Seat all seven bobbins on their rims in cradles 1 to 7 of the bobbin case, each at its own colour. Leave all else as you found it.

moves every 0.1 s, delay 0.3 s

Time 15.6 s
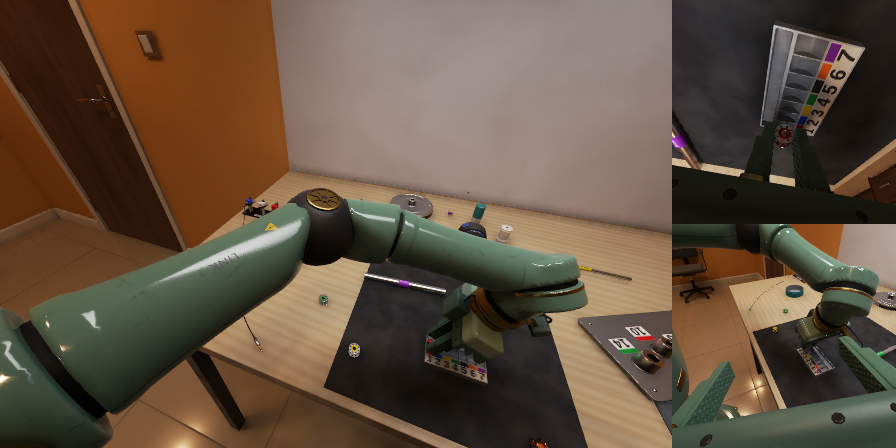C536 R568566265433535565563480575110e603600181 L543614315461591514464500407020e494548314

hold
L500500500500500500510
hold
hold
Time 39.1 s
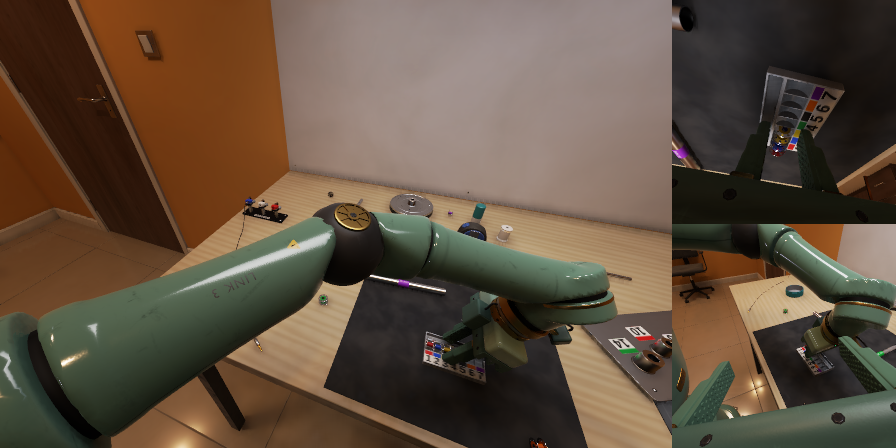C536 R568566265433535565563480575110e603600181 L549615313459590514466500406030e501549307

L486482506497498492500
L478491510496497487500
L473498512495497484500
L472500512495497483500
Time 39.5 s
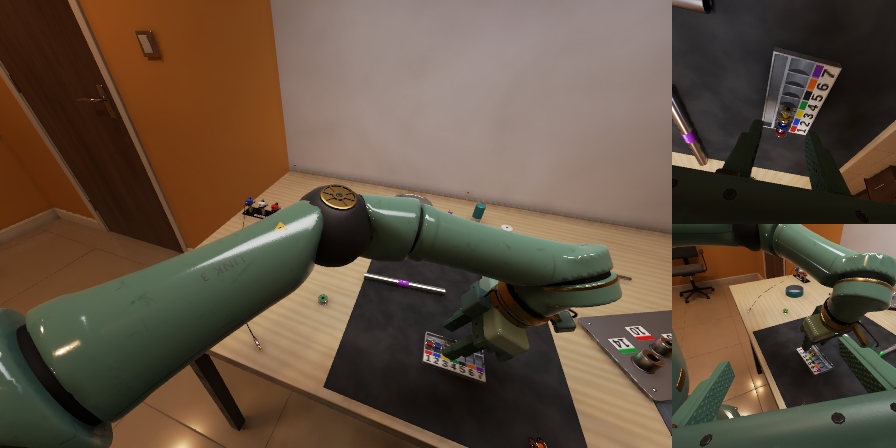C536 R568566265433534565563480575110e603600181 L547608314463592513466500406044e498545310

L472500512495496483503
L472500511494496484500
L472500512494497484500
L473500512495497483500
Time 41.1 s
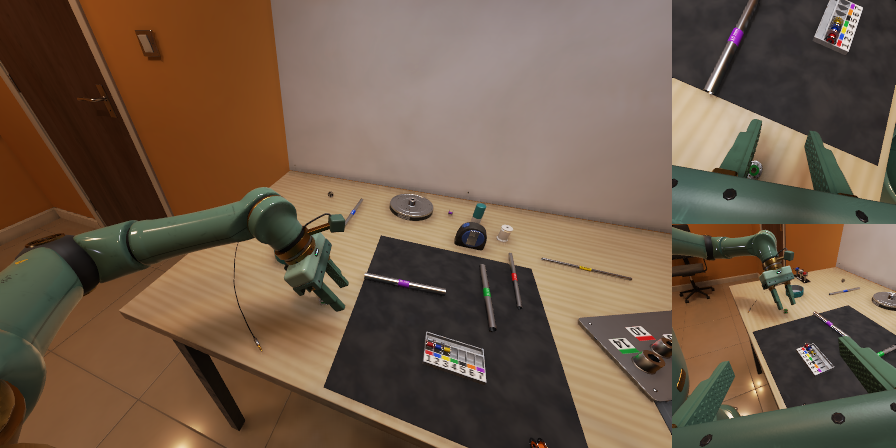C536 R568566265433534565563480575110e603600181 L501605335560580492486501401047e403568316

L482508509498497488500
L491512505
L498511501
L501507499
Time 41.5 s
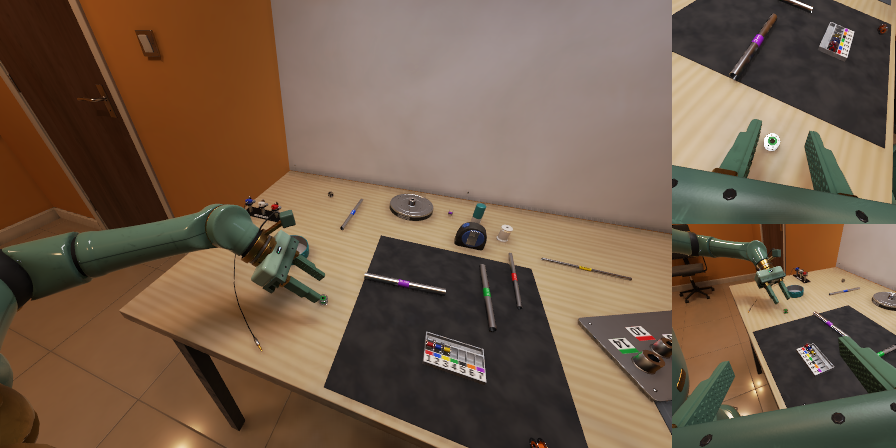C536 R568566265433535565563480575110e603600181 L491606340575565492490500401047e389564305

hold
hold
hold
L504504500500500500491
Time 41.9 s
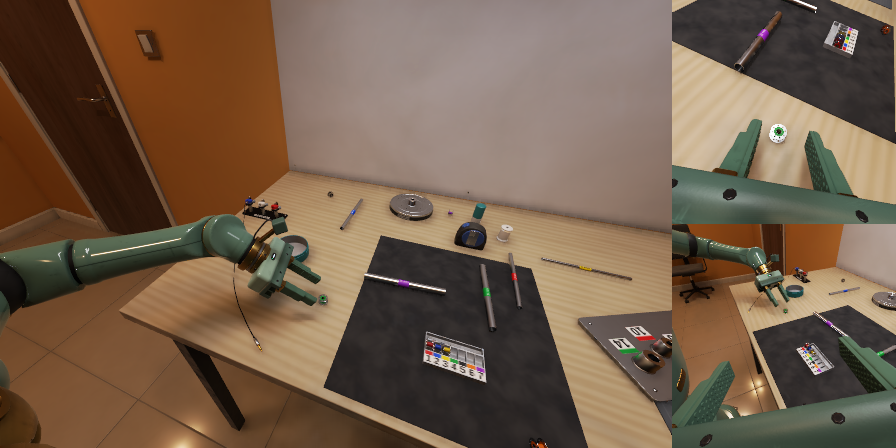C536 R568566265433535565563480575110e603600181 L489610342579561493491500400047e388565304

L508509501500500500484
L509512501
L507512501
L503511500
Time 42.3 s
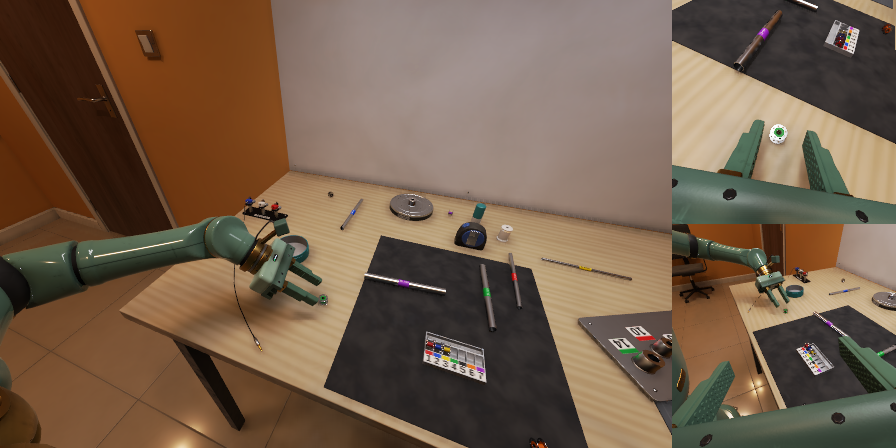C536 R568566265433535565563480575110e603600181 L490611342579561493491500400030e388566304

L501509500
hold
L500501499500500500497
L499500499500500500485
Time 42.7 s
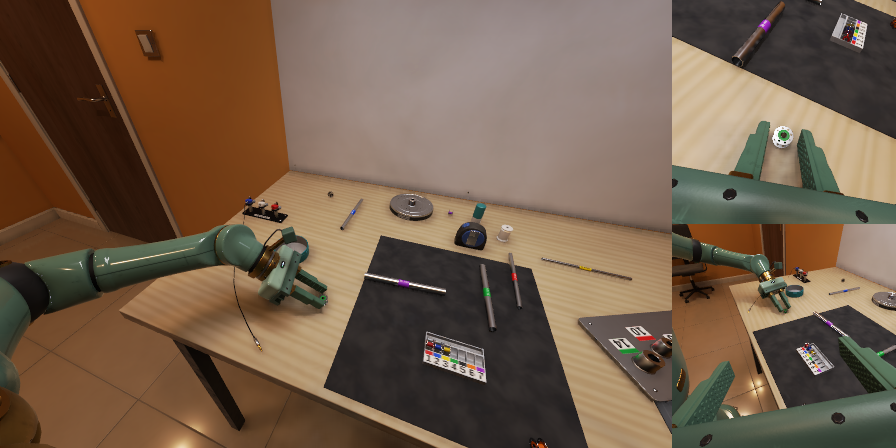C536 R568566265433535565563480575110e603600181 L492616342579561493491500400031e391570305

hold
L500499500
L500494500
L500486500
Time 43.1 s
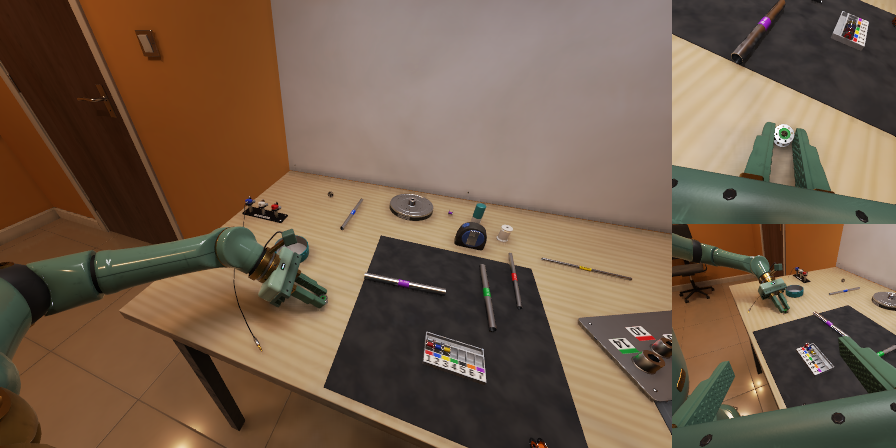C536 R568566265433535565563480575110e603600181 L492617342579561493491500400020e391571305

L500476500
L500470500
L500474500
L500482499
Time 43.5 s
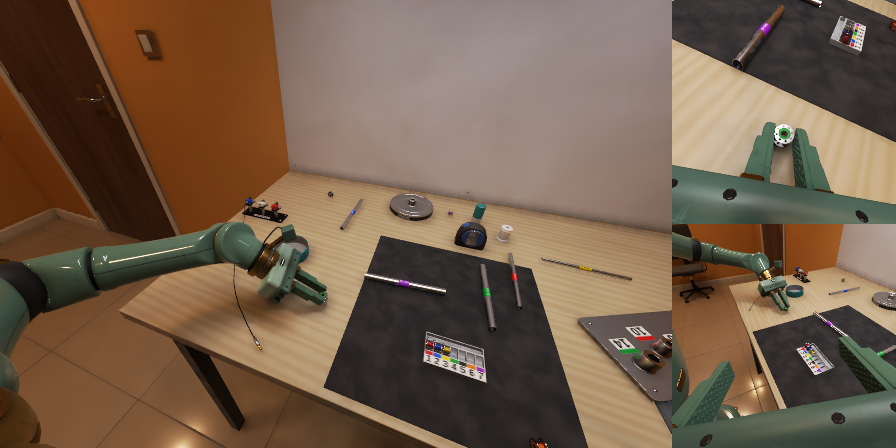C536 R568566265433535565563480575110e603600181 L492613342579561493491500400020e391569305

L500491499
L500496500
L500499500
hold
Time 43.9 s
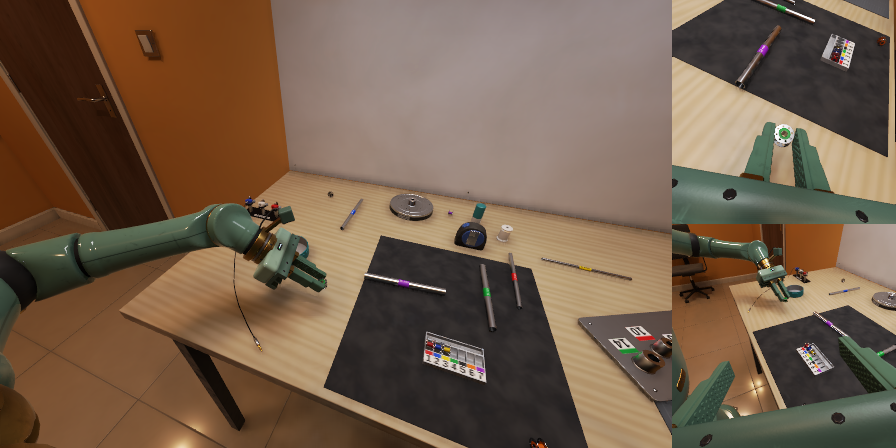C536 R568566265433535565563480575110e603600181 L492604342579561493491500400020e389565306

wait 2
B500502497
B500507489
B500514477
B501521464
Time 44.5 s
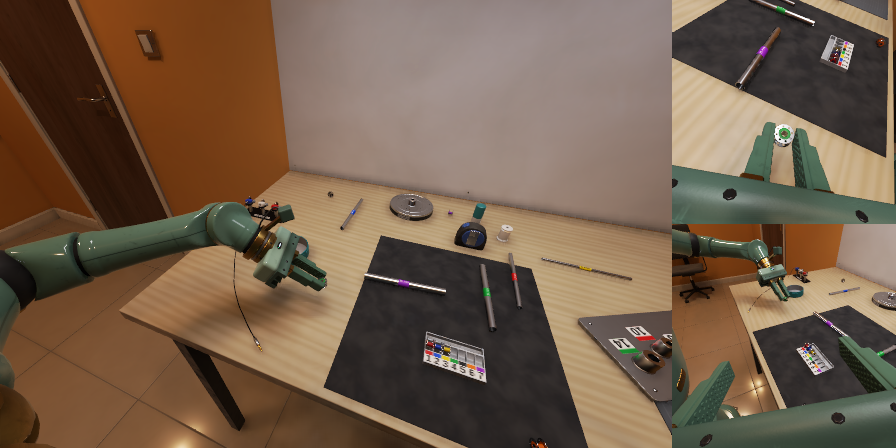C536 R568566265433535565563480575110e603600181 L492603342579561493491500400020e389565306

B501528453
B502533444
B503538436
B503542429
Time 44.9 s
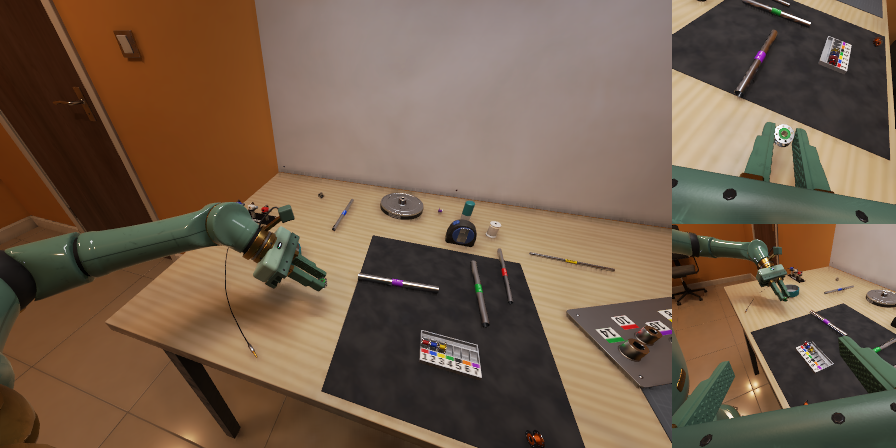C536 R568566265433535565563480575110e603600181 L492603342579561493491500400020e389565306

B503545424
B503546423
B504547422
B504545424
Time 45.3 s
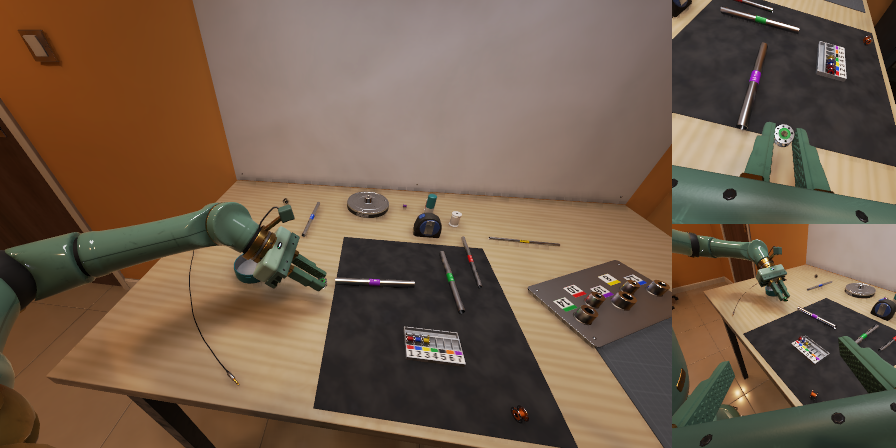C536 R568566265433535565563480575110e603600181 L492604342579561493491500400020e389565306

B503542429
B502539436
B502534444
B501528453
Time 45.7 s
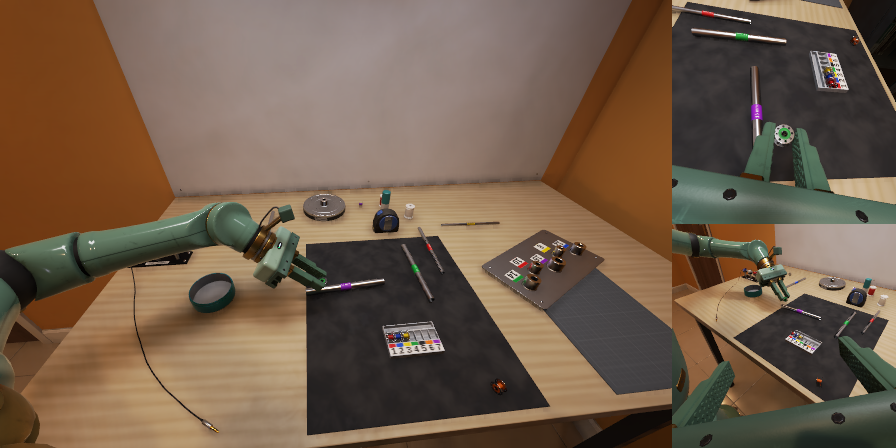C536 R568566265433535565563480575110e603600181 L492604342579561493491500400020e390565305

B501521464
B501514476
B500507488
hold
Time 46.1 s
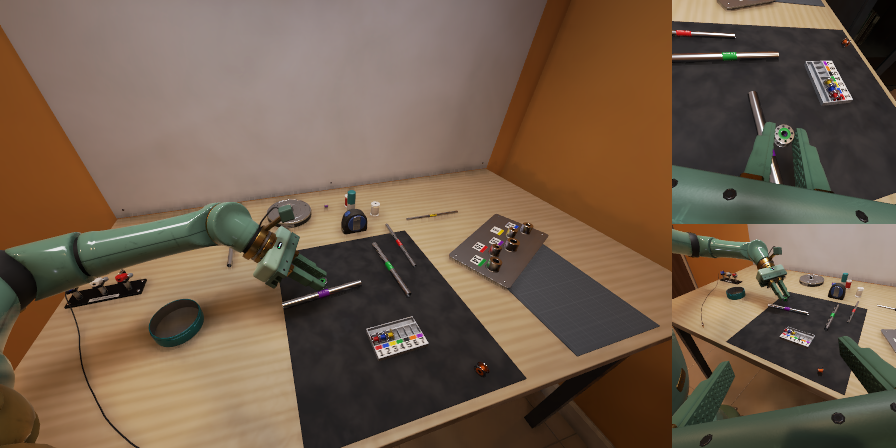C536 R568566265433535565563480575110e603600181 L493604342579561493491500400020e390565305

hold
hold
hold
hold
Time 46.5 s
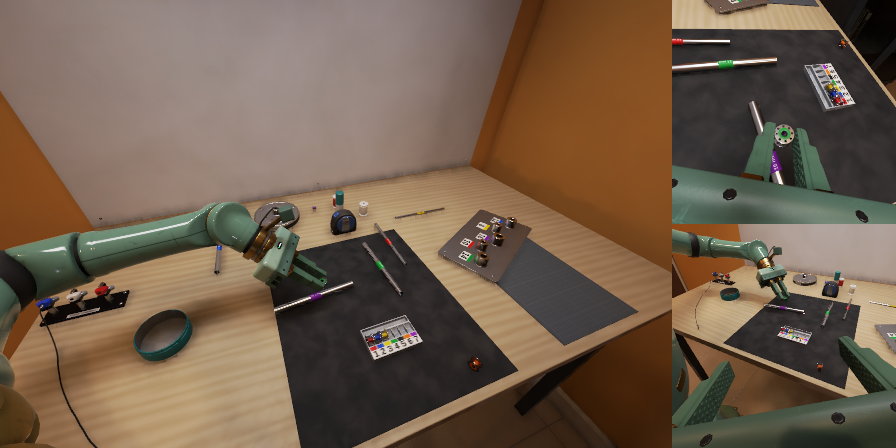C536 R568566265433535565563480575110e603600181 L492604342579561493491500400020e390565305

hold
L502498499500499502500
L505498497500499505500
L509499495500498510500
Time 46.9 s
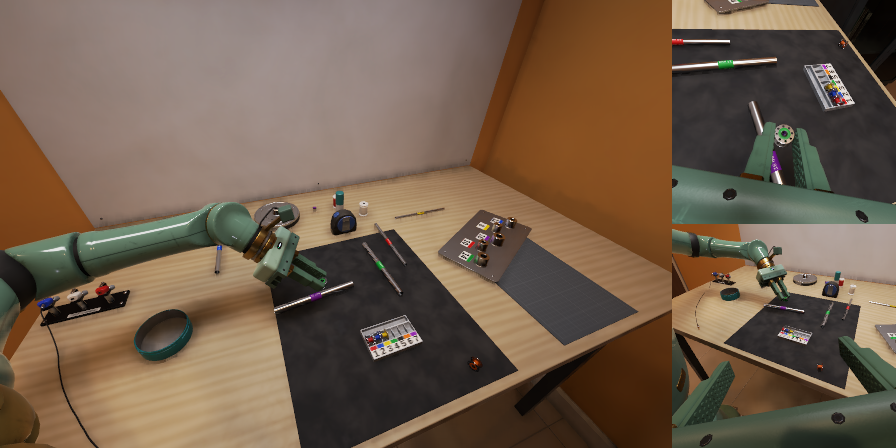C536 R568566265433535565563480575110e603600181 L492604342579561493491500400020e389565306

L513501494500496514500
L516502493500494517500
L517502492500494519500
L516501492500494519500
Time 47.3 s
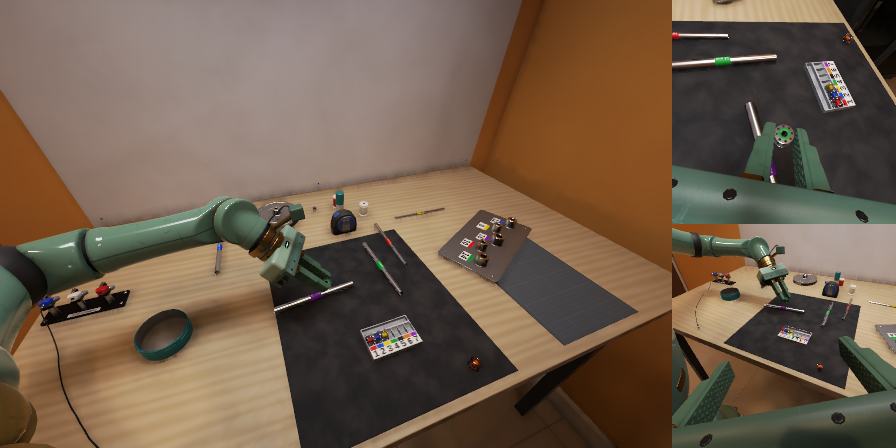C536 R568566265433535565563480575110e603600181 L495603341574567494493499400020e392565308

L516501492500494519500
L516501492500494519500
L517501492499494519500
L516501491499494519500
